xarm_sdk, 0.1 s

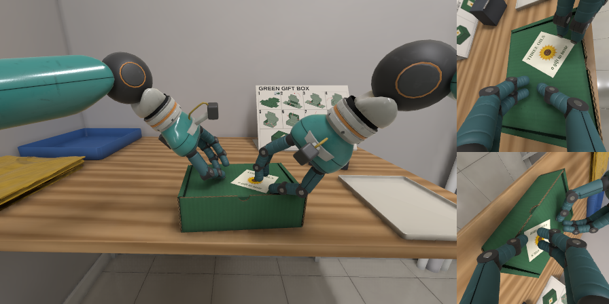R 536 -77 99, 43 53 -73, 41 61 68, 14, tips 0 -17 146, 12 15 147, -12 15 147. L 599 18 95, 34 -56 -75, -92 -4 -39, 11, tips 0 15 145, 12 -14 146, -12 -14 146. Base. Head 0 18. Camera 201 0 261, 95 0 -31, 0 -100 0
right.set_servo_cartesian([536.3, -76.6, 98.5, 137.1, 2.5, 143.4])
right.set_gripper_position(97)
right.move_thumb(0.0, -16.6, 146.0)
right.move_index(11.5, 14.8, 147.0)
right.move_middle(-11.5, 15.2, 146.6)
left.set_servo_cartesian([599.3, 18.3, 95.0, -152.3, -31.9, -103.3])
left.set_gripper_position(76)
left.move_thumb(0.0, 14.8, 144.9)
left.move_index(11.5, -13.6, 146.2)
left.move_middle(-11.5, -13.5, 146.2)
base.move(0.0, 0.0, 0.0)
head.move(-0.1, 18.1)

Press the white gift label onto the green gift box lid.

right.set_servo_cartesian([536.3, -75.7, 96.6, 137.1, 2.5, 143.4])
right.set_gripper_position(96)
right.move_thumb(0.0, -16.9, 145.9)
right.move_index(11.5, 14.7, 147.0)
left.set_servo_cartesian([598.7, 18.5, 89.8, -152.6, -31.7, -103.1])
left.set_gripper_position(121)
left.move_thumb(0.0, 20.9, 147.6)
left.move_index(11.5, -13.9, 146.3)
left.move_middle(-11.5, -14.3, 147.0)
